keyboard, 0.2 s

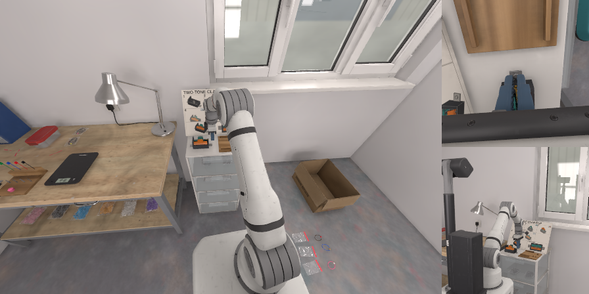R -52 609 699, 0 100 -1, 7 -1 -100, 5. Camera 1551, 0 70 71, 100 0 0

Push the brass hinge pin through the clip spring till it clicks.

> a2 f2 e1 x1
